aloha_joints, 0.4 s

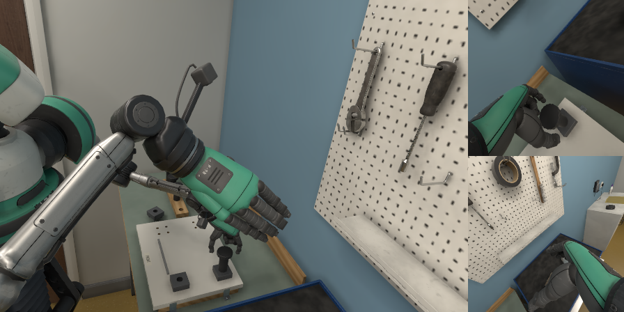R joints 94 46 -57 104 -114 85 -73, 535 -108 575, 34 66 -67, 82 -56 -13, 96, tips 15 -12 123, 21 106 124, 4 106 125, -13 107 122, -28 104 102. L joints 13 41 -22 105 23 -69 37, 494 272 108, -1 -2 -100, -99 -14 1, 48, tips 15 -3 124, 15 -90 126, 6 -43 74, -10 -40 66, -22 -39 60. Torso joints 451. Base. Camera 510 -544 852, -3 90 -44, 99 8 11
[0.231, 0.722, -0.391, 1.832, 0.402, -1.196, 0.652, 0.50, 0.015, -0.003, 0.124, 0.015, -0.090, 0.126, 0.006, -0.043, 0.074, -0.010, -0.040, 0.066, -0.022, -0.039, 0.060, 1.646, 0.799, -0.995, 1.818, -1.983, 1.488, -1.275, 1.00, 0.015, -0.012, 0.123, 0.021, 0.106, 0.124, 0.004, 0.106, 0.125, -0.013, 0.107, 0.122, -0.028, 0.104, 0.102, 0.451, 0.000, 0.000, 0.000]

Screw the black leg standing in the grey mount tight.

[0.338, 0.402, -0.418, 1.703, -0.122, -1.707, 1.300, 0.42, 0.015, -0.009, 0.124, 0.015, -0.086, 0.126, 0.006, -0.044, 0.074, -0.010, -0.041, 0.066, -0.021, -0.039, 0.059, 1.646, 0.798, -0.996, 1.818, -1.983, 1.488, -1.274, 1.00, 0.015, -0.012, 0.123, 0.021, 0.106, 0.124, 0.004, 0.106, 0.125, -0.013, 0.107, 0.122, -0.028, 0.104, 0.102, 0.451, 0.000, 0.000, 0.000]
